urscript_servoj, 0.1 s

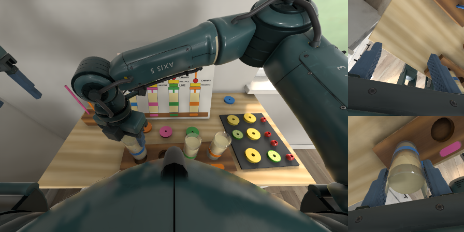R joints 107 -9 -96 99 -75 80 -59, 280 127 150, 0 -1 -100, -27 -96 1, 53. L joints 109 84 -81 111 -76 116 -124, 337 413 269, -1 0 -100, 42 -91 -1, 72. Torso joints 427. Base. Head 0 50. Camera 106 0 471, 64 0 -77, 0 -100 0
servoj([1.8692, -0.1572, -1.6756, 1.7294, -1.3006, 1.3895, -1.0229]) # right
rq_move(133) # right
servoj([1.9106, 1.4588, -1.4084, 1.9427, -1.3279, 2.0301, -2.1582]) # left
rq_move(88) # left
set_torso([0.427])
set_base([0.000, 0.000, 0.0000])
set_head([0.0015, 0.8715])

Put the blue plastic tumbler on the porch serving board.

servoj([1.8562, -0.1740, -1.6914, 1.7368, -1.3179, 1.3706, -1.0017]) # right
rq_move(151) # right
